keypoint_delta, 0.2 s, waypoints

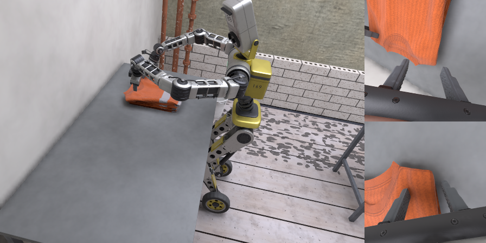R -167 919 1583, -42 89 -17, 19 27 94, 60. L -176 797 1270, -9 89 44, -18 42 -89, 60. Base. Camera 1778, 6 63 77, 99 -10 0

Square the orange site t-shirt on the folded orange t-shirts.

R498499496504505514498497486 B500500500
